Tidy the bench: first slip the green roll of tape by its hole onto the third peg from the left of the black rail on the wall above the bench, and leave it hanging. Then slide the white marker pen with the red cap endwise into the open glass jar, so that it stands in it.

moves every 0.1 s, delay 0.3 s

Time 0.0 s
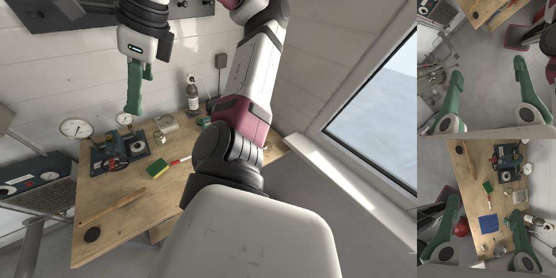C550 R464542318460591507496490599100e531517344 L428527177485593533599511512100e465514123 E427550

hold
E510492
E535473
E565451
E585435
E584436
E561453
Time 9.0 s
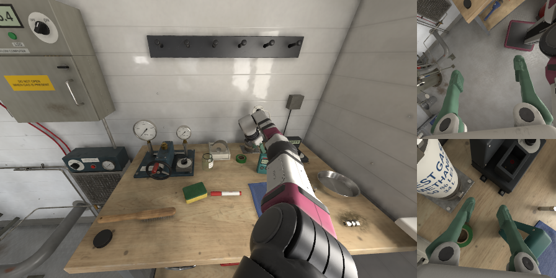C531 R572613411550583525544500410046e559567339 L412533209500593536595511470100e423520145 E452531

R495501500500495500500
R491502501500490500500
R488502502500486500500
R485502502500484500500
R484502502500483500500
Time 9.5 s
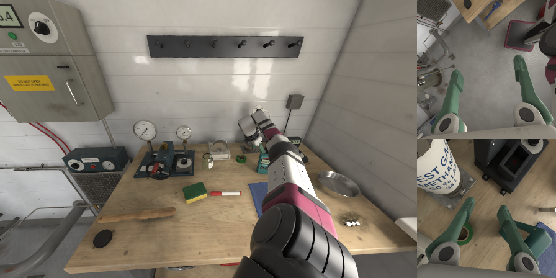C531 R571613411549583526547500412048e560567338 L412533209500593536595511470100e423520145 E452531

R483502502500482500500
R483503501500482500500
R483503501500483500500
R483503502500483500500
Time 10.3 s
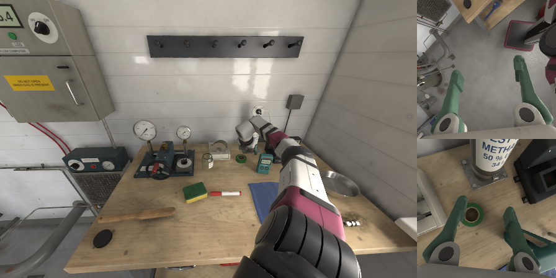C531 R556616413529582548586500448074e568568334 L412533209500593536595511470100e423520145 E452531

R493524501499496500500
R496523500500499500476
R499516500
R500509500
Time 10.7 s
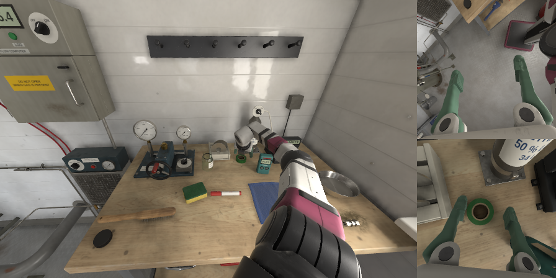C531 R551623413522583551593499462074e569572333 L412533209500593536595511470100e423520145 E452531

R500503500
R500501499
hold
R500500500500500500486
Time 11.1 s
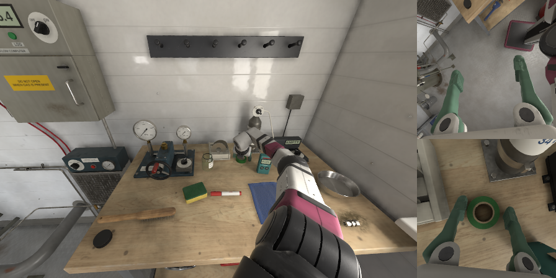C531 R550629413522583552593500462072e567577333 L412533209500593536595511470100e423520145 E452531

hold
hold
hold
R500497500
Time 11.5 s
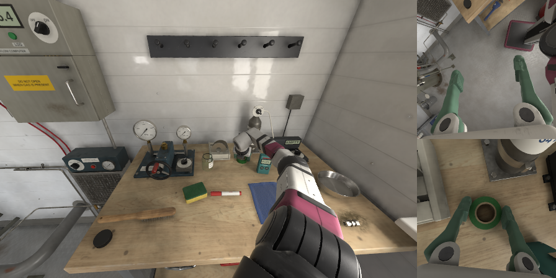C531 R550629413521583552593500462059e567577333 L412533209500593536595511470100e423520145 E452531

R500492500
R500482500
R500472500
R500469499
R500472499
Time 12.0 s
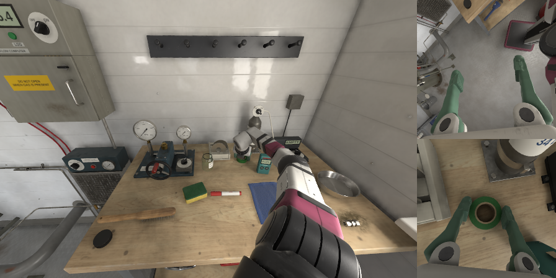C531 R550628413521583552593500462059e567576333 L412533209500593536595511470100e423520145 E452531

R500480500
R500490501
R500497501
hold
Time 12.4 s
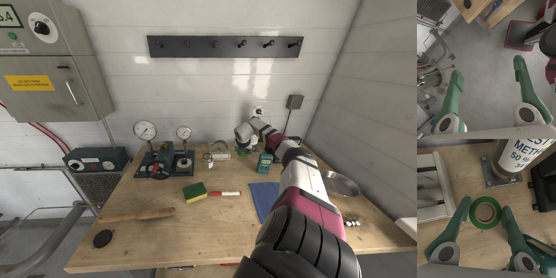C531 R551616413521583552593500462059e569569333 L412533209500593536595511470100e423520145 E452531

hold
hold
R500499499
R500495499e501495499 L500496500e499496500
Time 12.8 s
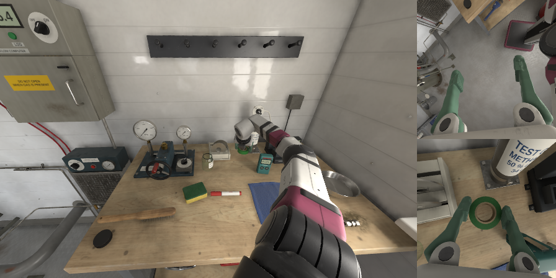C531 R550613413521583552593500462059e569567333 L412533209500593536595511470100e423520145 E452531

R500488500e501488500 L500488500e499489500
R500481500e500481500 L500481500e501481500
R500476500e500477500 L500475499e505474500
R500473500e501476500 L500473499e507471500
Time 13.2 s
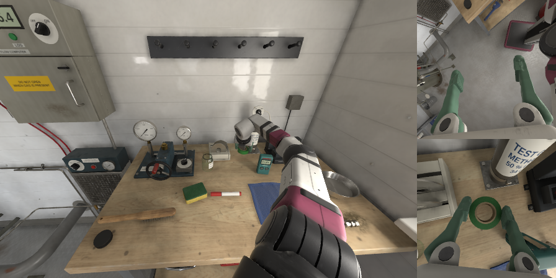C531 R550613413522583552593500462059e569568333 L412533209500593536595511470100e424521145 E452531

R500477500e501478500 L500477500e503477500
R500481500e501480500 L500481500e499481500
R500481500e501480500 L500481500e500481500
R500481500e501480500 L499481500e500481500
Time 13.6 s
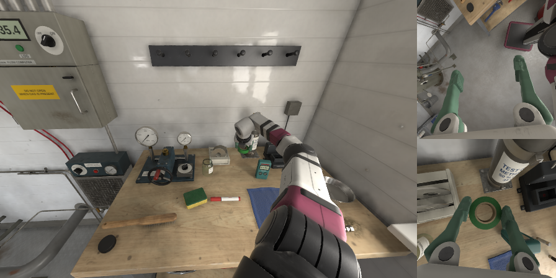C531 R550611413521583552593500462059e569566333 L412532209500593536595511470100e426518145 E452531

R500483499e500481500 L500483500e497483500
R500487499e500485499 L500488500e491490500
Le493496500
L500499500
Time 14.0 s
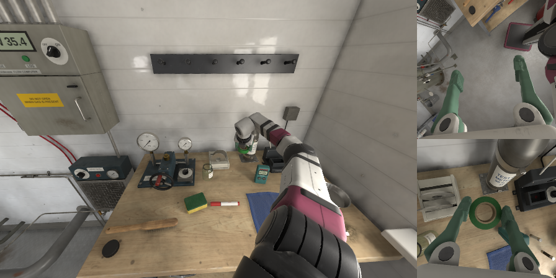C531 R551611413521583552593500462059e569566333 L412532209500593536595511470100e426518145 E452531

hold
L500499500
hold
R500498500
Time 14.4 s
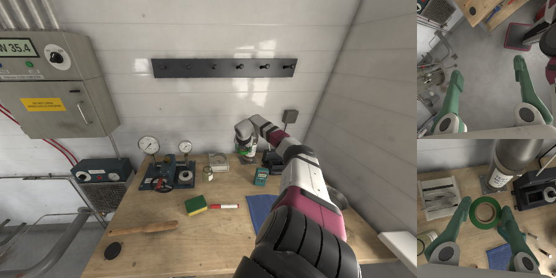C531 R551613413522583552593500462059e570567333 L412533209500593536595511470100e423521145 E452531

R497493502502498499500
R494485503504495497500
R491474505506492495500
R487466507507490493500
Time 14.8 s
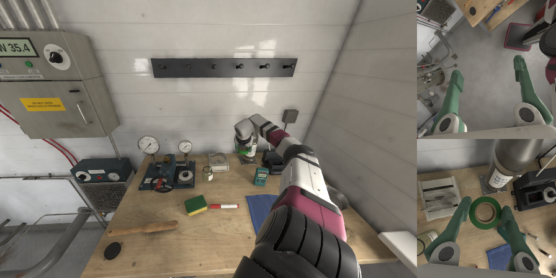C531 R550612413521583552593500463059e569567333 L412533209500593536595511470100e423520145 E452531

R485460508509488492500
R484458508510487491500
R483458507510487491500
R483458506510488491500
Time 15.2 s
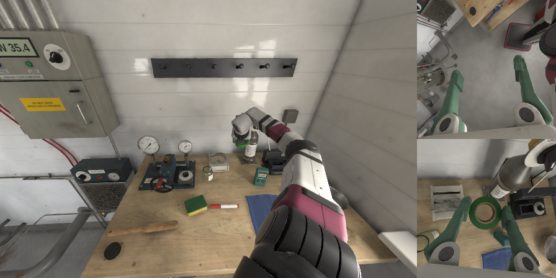C531 R546600416521575562597494475059e570563334 L412533209500593536595511470100e423520145 E452531

R483458506510488491500
R483458505511488492500
R482459503511488492500
R482459502511488491500
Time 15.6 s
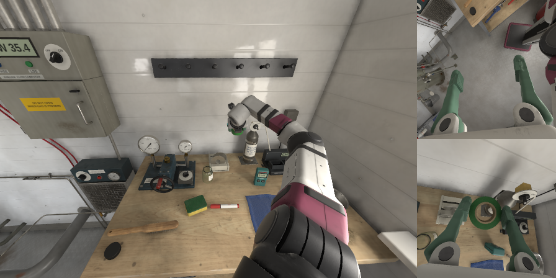C531 R539584419518564575598485490059e570556334 L412533209500593536595511470100e423520145 E452531

R483459502511488491500
R482459502511488491500
R482459501511489491500
R482460500512489491500
